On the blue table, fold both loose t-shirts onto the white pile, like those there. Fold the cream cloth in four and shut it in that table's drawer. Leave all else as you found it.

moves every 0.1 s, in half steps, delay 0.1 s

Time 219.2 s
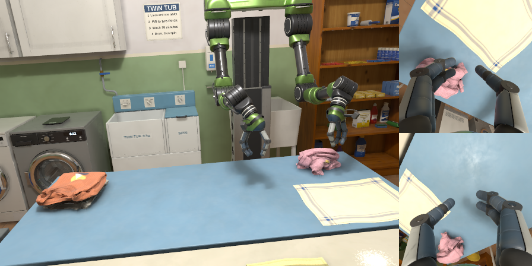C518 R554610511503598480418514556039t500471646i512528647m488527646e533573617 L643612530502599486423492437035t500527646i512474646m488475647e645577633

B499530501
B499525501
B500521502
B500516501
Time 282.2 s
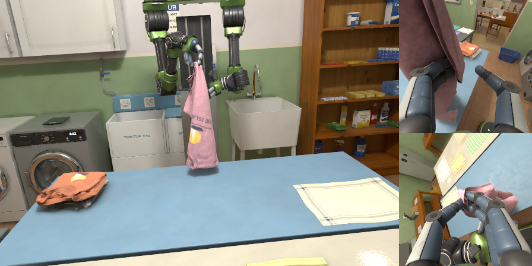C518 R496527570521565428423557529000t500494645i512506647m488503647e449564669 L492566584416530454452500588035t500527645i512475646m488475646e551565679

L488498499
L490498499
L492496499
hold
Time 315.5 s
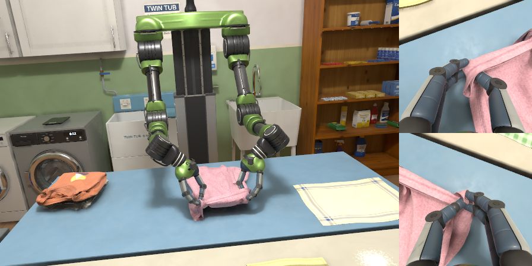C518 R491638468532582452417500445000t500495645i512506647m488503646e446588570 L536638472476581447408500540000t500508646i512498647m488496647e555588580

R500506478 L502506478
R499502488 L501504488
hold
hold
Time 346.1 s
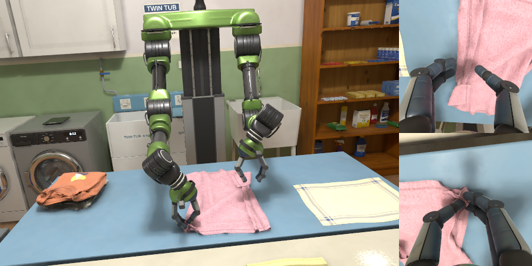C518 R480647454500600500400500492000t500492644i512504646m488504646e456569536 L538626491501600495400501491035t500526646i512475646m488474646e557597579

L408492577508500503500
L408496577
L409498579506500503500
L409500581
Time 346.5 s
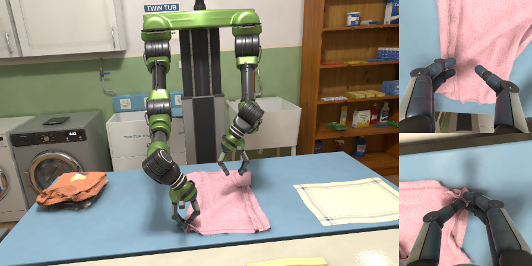C518 R480647454500600500400500492000t500492644i512504646m488504646e456569536 L523625503501600499400500491035t500526646i512475646m488474646e553600586

L411502581
L411504581
L411506581
L411510581500500500500
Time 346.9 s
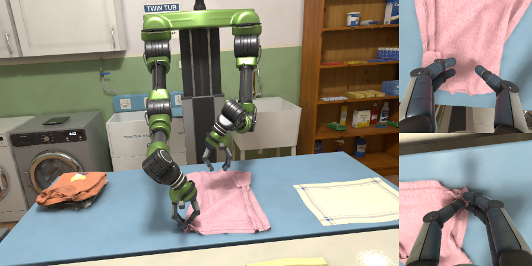C518 R480647454500600500400500492000t500492644i512504646m488504646e456569536 L508625516500600500400500491035t500526646i512475646m488474646e550602595

L411510581
L411514579
L411518579
L414528578
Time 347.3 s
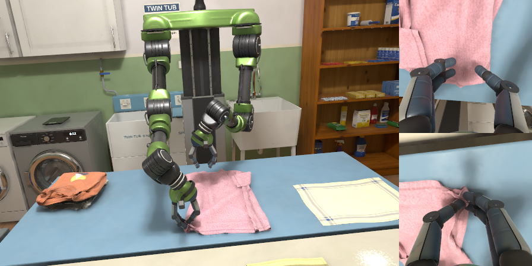C518 R480647454500600500400500492000t500492644i512504646m488504646e456569536 L494627528501600500400501491035t500526646i512475646m488474646e549604602

L420538572
L440550554
L463558532
L482556516
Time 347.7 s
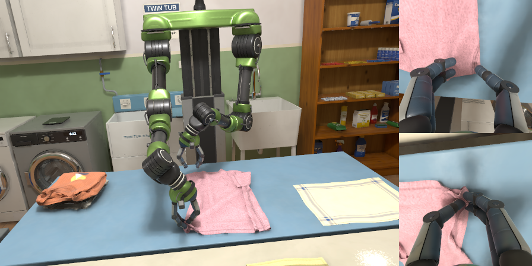C518 R480647454500600500400500492000t500492644i512504646m488504646e456569536 L482634538501600500400501491035t500526646i512475646m488474646e548605606

L495546508
L500528504
hold
hold
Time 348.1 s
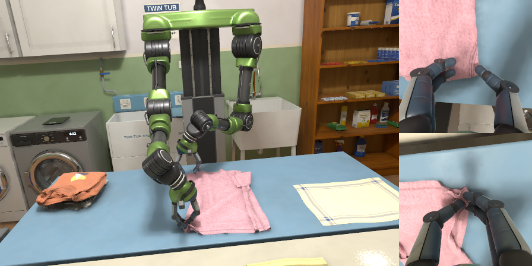C518 R480647454500600500400500492000t500492644i512504646m488504646e456569536 L480641540501600500400501491035t500526646i512475646m488474646e549605608

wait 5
L502500502
hold
hold
L502512500
L502526498
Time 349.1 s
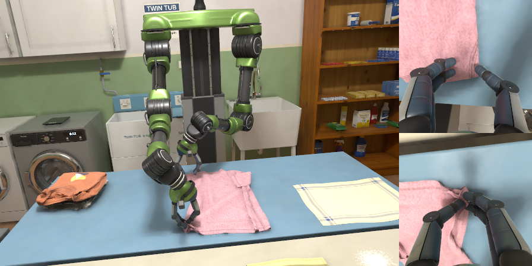C518 R480647454500600500400500492000t500492644i512504646m488504646e456569536 L481641540500600500400500491035t500526646i512475646m488474646e550605608

L502536498
L504536498500502502500
L504528500
hold
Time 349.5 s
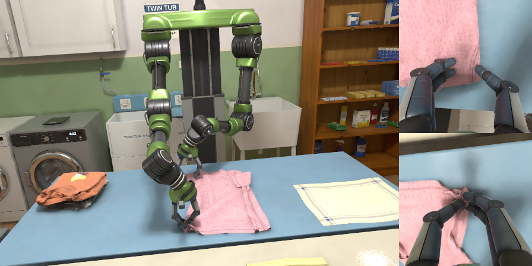C518 R480647454500600500400500492000t500492644i512504646m488504646e456569536 L481647539500600500400500492035t500526646i512475646m488474646e550605609

L502506502500500500500
L500500502
hold
hold
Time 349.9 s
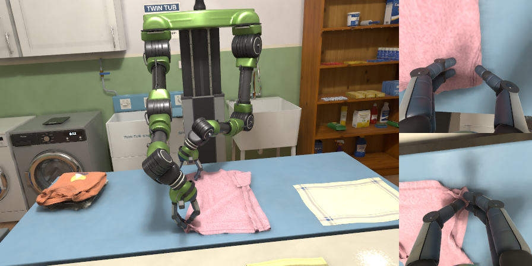C518 R480647454500600500400500492000t500492644i512504646m488504646e456569536 L481648539500600500400500492035t500526646i512475646m488474646e550605609

hold
L502502502
L502504502
L502506502
L500506502
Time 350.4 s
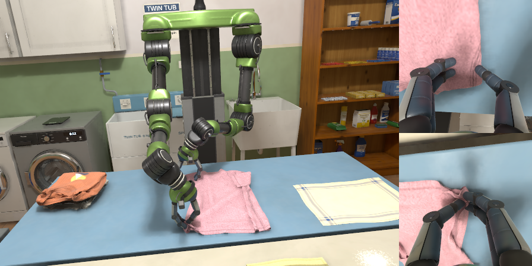C518 R480647454500600500400500492000t500492644i512504646m488504646e456569536 L481648539500600500400500492035t500526646i512475646m488474646e550605609

L500506502
L500506502
L502506502
hold
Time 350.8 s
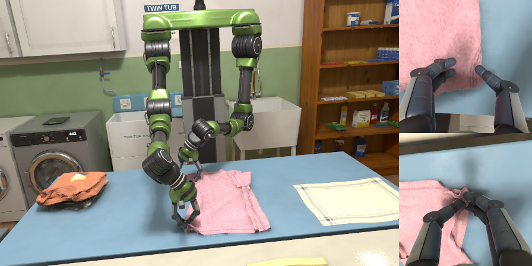C518 R480647454500600500400500492000t500492644i512504646m488504646e456569536 L481649539500600500400500492035t500526646i512475646m488474646e550605609

L502504502
hold
Li500499501
Lm500500501
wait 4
Lt500494500i500505500m500506500
L506504503
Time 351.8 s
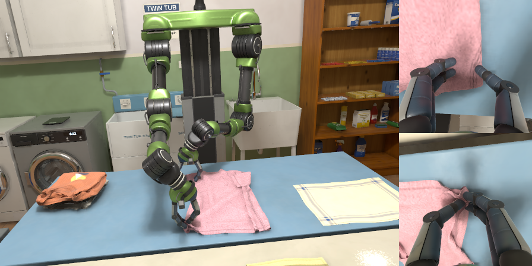C518 R480647454500600500400500492000t500492644i512504646m488504646e456569536 L481649539500600500400500492033t500525646i512475646m488475647e550605609

L508504503t500494500
L510504503t500494500i500504501m500506500
L510504503t500494500i500504501m500505500
L512504503t500494500i500504501m500505500
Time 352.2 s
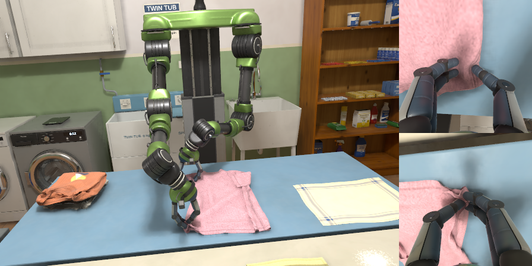C518 R480647454500600500400500492000t500492644i512504646m488504646e456569536 L482650539500600500400500492019t500518646i512481646m488482647e551605609

L512504503t500494500i500505500m500505500
L512504503t500494500i500505500m500505500
L510504503t500494499i500504500m500505500
Lt500494499i500504500m500505500
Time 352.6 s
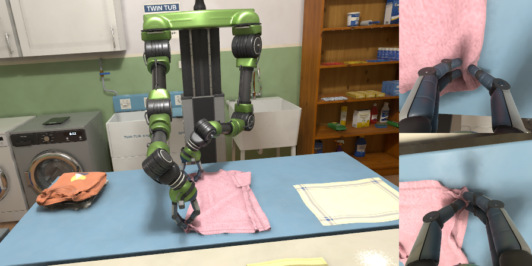C518 R480647454500600500400500492000t500492644i512504646m488504646e456569536 L484650539500600500400500492008t500512646i512487646m488487647e552606610

Lt500494499i500504500m500505500
Lt500494500m500505500
L502506502t500499500i500504501m500506500
Li500505500m500506499
Li500506500m500507499
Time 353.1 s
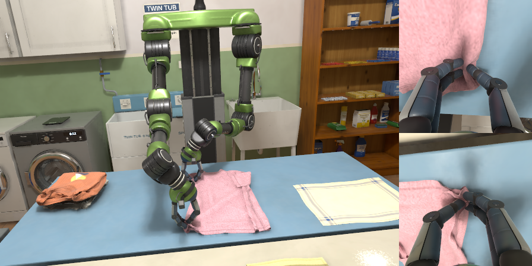C518 R480647454500600500400500492000t500492644i512504646m488504646e456569536 L484649539500600500400500492004t500511647i512490647m488491648e552606610

Li500501500m500508499
hold
Lt500491496i500506498m500506497
Lt500481491i500514494m500513493
Lt500472484i500521490m500520488
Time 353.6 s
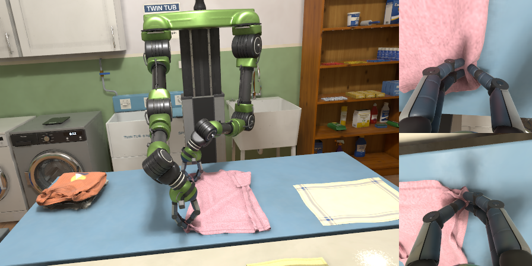C518 R480647454500600500400500492000t500492644i512504646m488504646e456569536 L484649539500600500400500492002t500511646i512491647m488494647e552606610

Lt500470483i500522489m500522488
Lt500471483
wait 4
R502496502498500500500 L504496502
R502492502 L506488503
R502488504496500502500 L508474503
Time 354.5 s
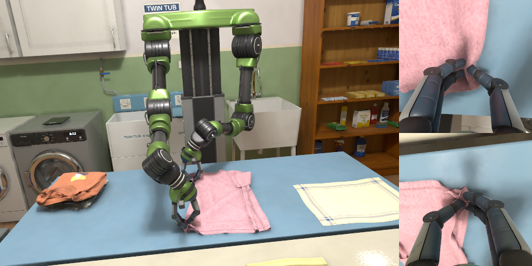C518 R480647454500600500400500492000t500492644i512504646m488504646e456569537 L484649539500600500400500492000t500510646i512493646m488494647e552606610

R502484504494498501500 L508460503
R503484506492498501500 L510450501
R506482505492498499500 L514446499
R507482507492500499500 L516448500
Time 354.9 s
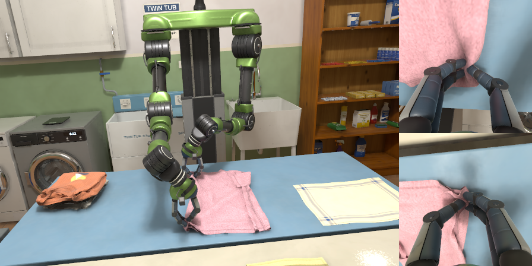C518 R481645454500600496400499491000t500492644i512504646m488504646e456574540 L486642539500600500400500492000t500510646i512493646m488494647e552606610

R508480505 L520448500
R509482507494500499500 L522450498
R510480505494500499500 L524450498
R512482505494500499500 L528452499
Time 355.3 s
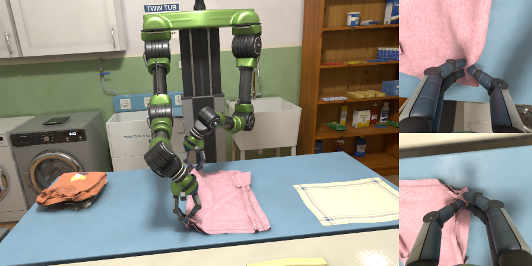C518 R482642455500600493400500491000t500492644i512504646m488504646e456577543 L489634539500600500400500492000t500510646i512493646m488494647e552605609

R514482505494500499500 L530454499
R516482506494500499500 L532456499
R516484506494500499500 L534458497
R518484506494500499500 L538460498
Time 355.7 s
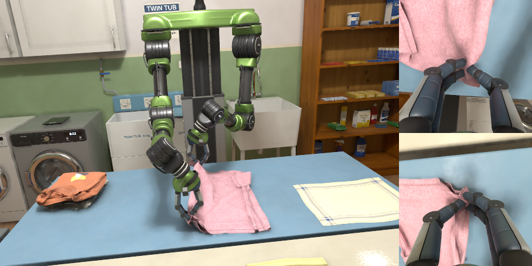C518 R484640455501599489400500491000t500492644i512504646m488504646e457579546 L494627538500600500400500492000t500510646i512493646m488494647e552605608

R518484506494500499500 L538462498
R516486506494500499500 L536468498
R514488505 L530474499
R510490503496500500500 L524480500
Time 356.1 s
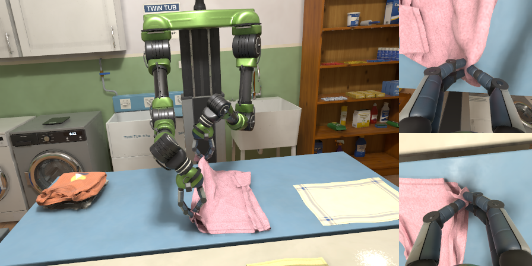C518 R487638456501599486400500491000t500492644i512504646m488504646e457581548 L500622537500600500400500492000t500510646i512493646m488494647e553605608

R508492503 L518486500
L512490501
R504496502
hold
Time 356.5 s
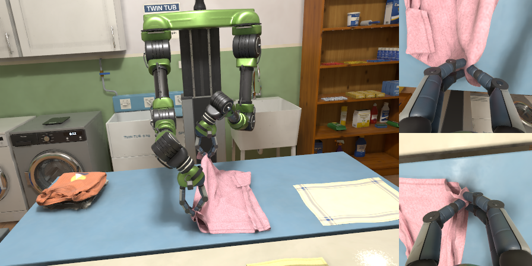C518 R487637456501599485400500491000t500492644i512504646m488504646e458582548 L502620537500600500400500492000t500510646i512493646m488494647e553605607

hold
hold
R502498502 L508500503500500502500
R506498503 L518500504499500506500
R510498501 L534500505499500510500
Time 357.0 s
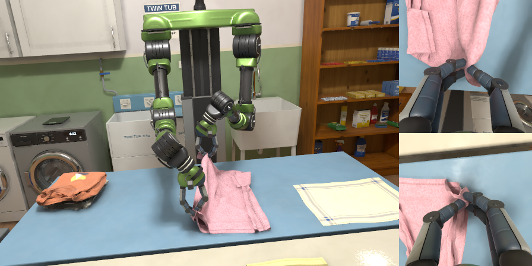C518 R488637456501599485400500491000t500492644i512504646m488504646e458582548 L503620537499600500400499492000t500510646i512493646m488494647e553605608

R514498501498500500500 L546500507499500514500
R516498502 L554500507498500518500
R518498502 L556500506498500518500
R518498502 L556504506498500518500
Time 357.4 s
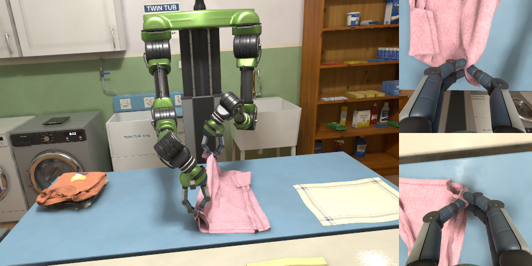C518 R490637456501599485400500491000t500492644i512504646m488504646e459582548 L511620538490600499401490492000t500510646i512493646m488494647e557606613

R516498502 L556506506498500518500
R516502502 L554514507498500518500
R516504502 L552520507498498518500
R516506502 L548528507498498516500
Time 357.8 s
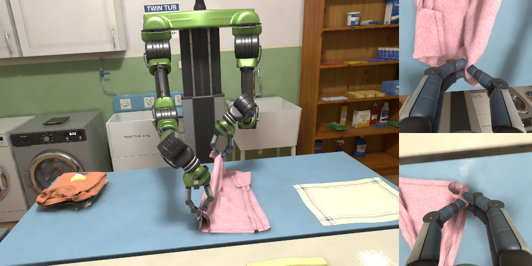C518 R493637455501599485400500491000t500492644i512504646m488504646e460581548 L519622539480598499402480492000t500510646i512493646m488494647e559606619

R514508501 L544532506498500516500
R512510501 L542536506499500514500
R512510503 L538538506499500514500
R510510503 L532536505499500512500
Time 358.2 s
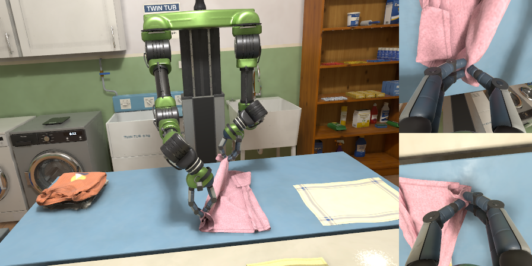C518 R495639455501599485400500491000t500492644i512504646m488504646e461580548 L526628539472596498404472492000t500510646i512494646m488494647e559606624

R508508503 L526532505497500510500
R506506503 L518524504499500508500
R504504502 L514518503
hold
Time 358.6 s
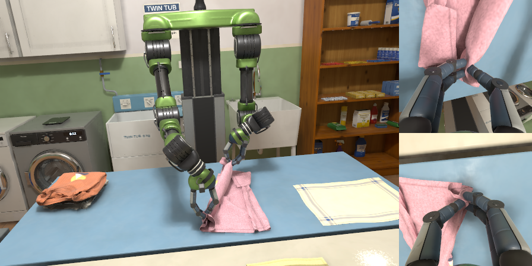C518 R496640455501599485400500491000t500492644i512504646m488504646e462580548 L529632539467594497406467492000t500510646i512494646m488494647e559606626

L504506502
hold
hold
hold
L500498502
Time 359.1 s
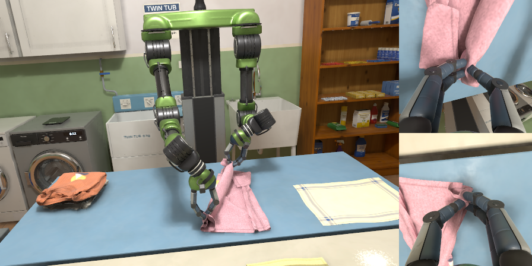C518 R496640455501599485400500491000t500492644i512504646m488504646e462580548 L530633539467594497406466492000t500510646i512494646m488494647e559606626

hold
R498500500
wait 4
R498494502 L498490502498500502500
R498492502 L494480499498500504500
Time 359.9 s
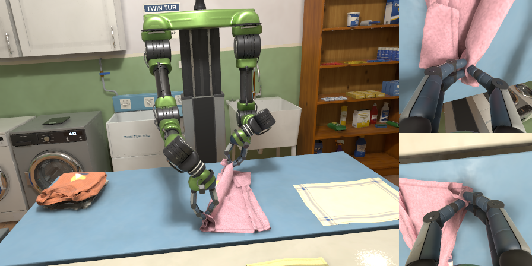C518 R496641455501599485400500491000t500492644i512504646m488504646e462580547 L530633539467594497406466492000t500510646i512494646m488494647e559606626

R496490504 L490466499499500506500
R496488504 L486456497499500506500
R493486505 L484450496499500506500
R494484503 L484446496499500506500
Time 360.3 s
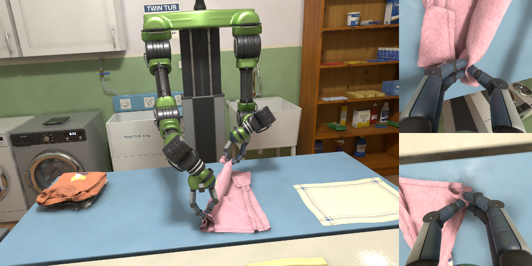C518 R496639455501599485400500491000t500492644i512504646m488504646e461580548 L528628539464593497407464492000t500510646i512494646m488494647e559606625

R493484505500502500500 L484444496499500508500
R493484505 L484444494499500508500
R493482505 L484444494499500508500
R494482503 L482446496499502508500
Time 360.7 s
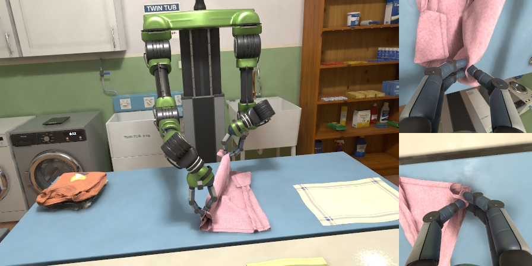C518 R495637456501599485400500492000t500492644i512504646m488504646e461581548 L526619538461592496409460492000t500510646i512494646m488494647e559607621

R494484503 L484450496
R496488504 L488458497499500506500
R496490504 L490468497
L494476499500500504500
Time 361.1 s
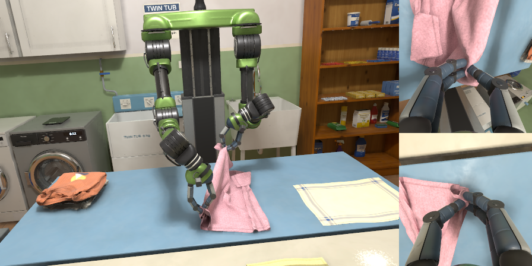C518 R494635456501599485400500492000t500492644i512504646m488504646e460582549 L523612537457590496410457492000t500510646i512494646m488494647e559606618

R498494502 L496484500
hold
hold
hold
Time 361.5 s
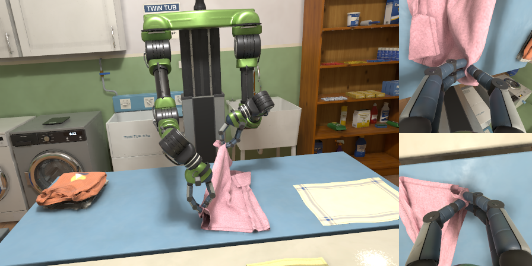C518 R494634456501599485400500492000t500492644i512504646m488504646e460582549 L522609536456590496410456493000t500510646i512494646m488494647e559606617

hold
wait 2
R500500502 L500504504499500506500
R498502502500500498500 L500508504499500514500
R498506502 L500516504498500524500
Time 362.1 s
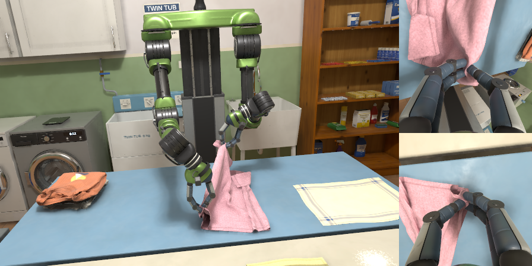C518 R494634456501599485400500492000t500492644i512504646m488504646e460582549 L522610536454589496412454493000t500509645i512494646m488495647e559606618

R496508502 L498522504497500530500
R496510502 L498526504496500536500
R496510502 L498528504496498538500
R496510500 L498528504496498540500
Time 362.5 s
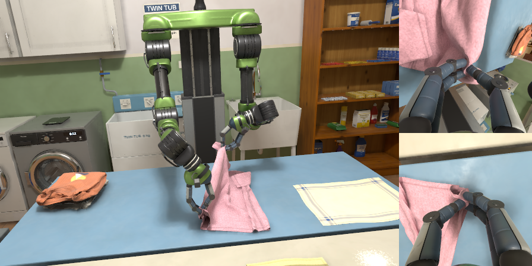C518 R493636456502599485400501492000t500492644i512504646m488504646e460581548 L522613537439579495421439494000t500509645i512494646m488495646e559606623

R496510500 L498528504496498540500
R494510499 L498528504496500538500
R494510499 L498528504496500538500
R494510501500498500500 L497530506496500538500
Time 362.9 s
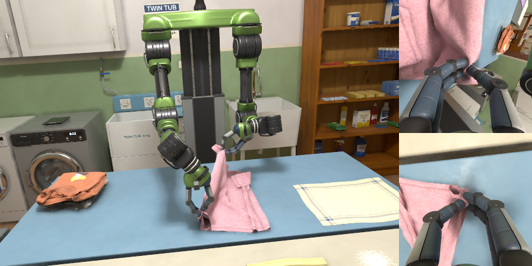C518 R492638456502599485400501492000t500492644i512504646m488504646e460581548 L521618537423564493436423495000t500509645i512494646m488495646e558606626

R494510501 L497530506496500538500
R496508502 L498526504497500534500
R496508502 L498522504497500530500
L498516502498500522500
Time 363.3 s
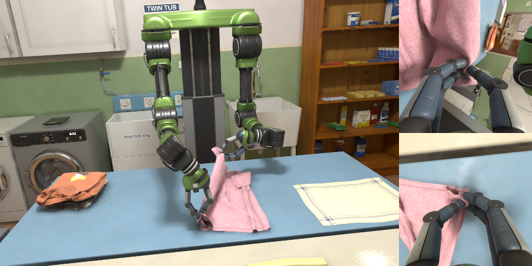C518 R492640455502599485400501491000t500492644i512504646m488504646e459581548 L520622537412547492453412496000t500509645i512494646m488495646e558606627

R498504502 L498512502498500516500
L498506502499500510500
hold
hold
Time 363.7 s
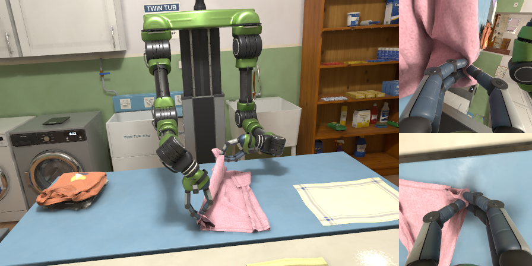C518 R492640455502599485400501491000t500492644i512504646m488504646e459581548 L520623537409541492459409497000t500509645i512494646m488495646e558606626

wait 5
L498500504
hold
hold
L500498502
hold
hold
hold
hold
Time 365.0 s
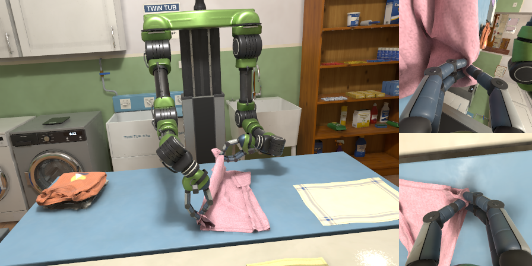C518 R492640455502599485400501491000t500492644i512504646m488504646e459581548 L520623537409541492459409497000t500509645i512494646m488495646e558606626

hold
R492512501
R486524501
R482536500502502502500
R482538500
R486528501
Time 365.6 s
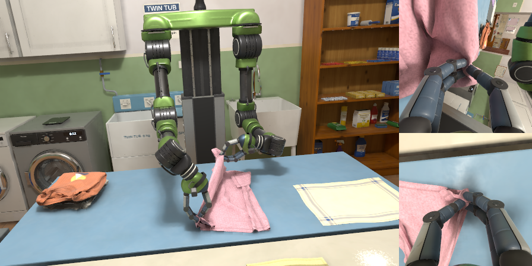C518 R490644455501599486400500492000t500492644i512504646m488504646e459580547 L520623537409541492459409497000t500509645i512494646m488495646e558606626

hold
R496504502498500500500
hold
hold
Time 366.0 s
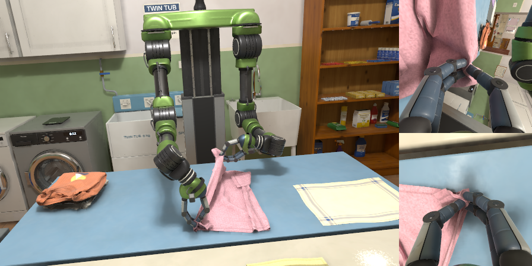C518 R488647455501599486400500492000t500492644i512504646m488504646e458580547 L520623537409541492459409497000t500509645i512494646m488495646e558606626

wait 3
R500498502t500521488i500483491m500484491
Rt500506495i500498496m500499496
Rt500488500i500515500m500515500
Rt500481502i500521501m500521501
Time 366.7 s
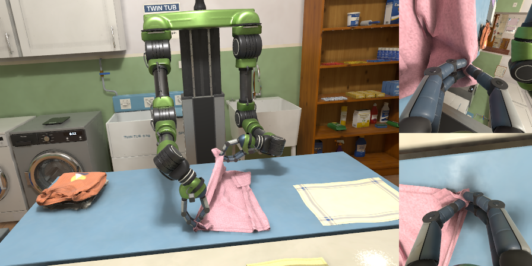C518 R488647455501599486400500492000t500492643i512507645m488506645e458580547 L520623537409541492459409497000t500509645i512494646m488495646e558606626

Rt500478503i500522501m500523502
Rt500487502i500513501m500513501
Rt500496500i500505500m500505500
hold
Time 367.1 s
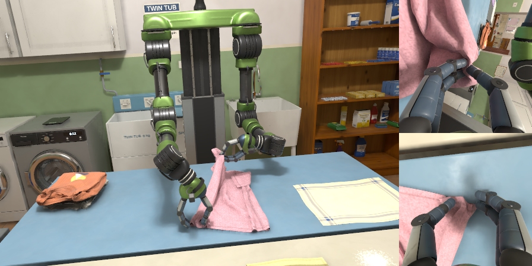C518 R488647455501599485400500492036t500473645i512526647m488526647e458580547 L520623537409541492459409497000t500509645i512494646m488495646e558606626

Ri500499500m500499500
Rt500501500
R500498502
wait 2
R496480504498500500500
R491460505496500500500
R483432510492500499500
R476416518490498497500
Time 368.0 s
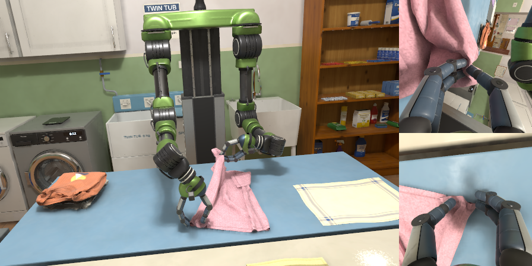C518 R488644455501599484400500492035t500473646i512525647m488526647e457582549 L520623537409541492459409497000t500509645i512494646m488495646e558606626

R469414531493498485500
R461426546497498474500
R455440564501496466500
R453450582502496462500
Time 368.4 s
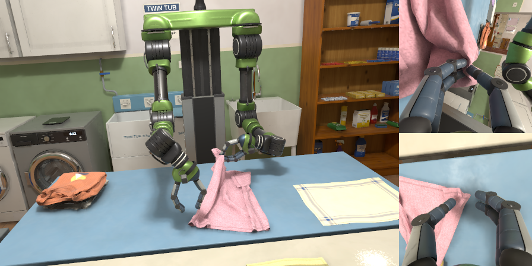C518 R483631460510598481401508491035t500473646i512525647m488526647e452588556 L520623538409541492460409497000t500509645i512494646m488495646e558606626

R454458594502496462500
R457466604502496462500
R463472609504496464500
R469478611504496462500
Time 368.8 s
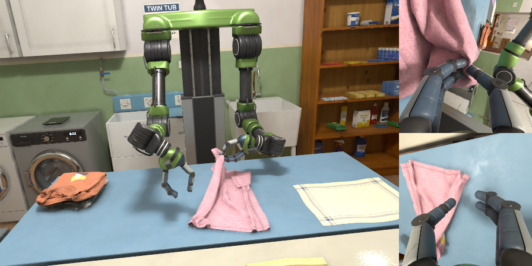C518 R476624474530594481405528489035t500473646i512525647m488526647e446596569 L520623537409541492459409497000t500509645i512494646m488495646e558606626

R479484610504496462500
R487490609504498460500
R493496604508502461500
R500500602510506461500
